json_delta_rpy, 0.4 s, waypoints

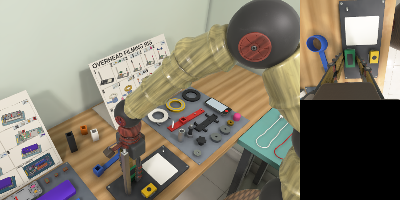R 462 134 34, 0 0 -100, -100 0 0, 47. Base. Camera 32 440 795, 57 -52 -64, -67 -74 0

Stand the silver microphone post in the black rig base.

{"arm": {"position": {"x": 2.1, "y": -4.4, "z": 27.1}, "rotation": {"roll": -0.2, "pitch": -0.1, "yaw": -0.3}}, "base": {"forward": -0.6, "left": 0.1, "turn_left": 0.0}}
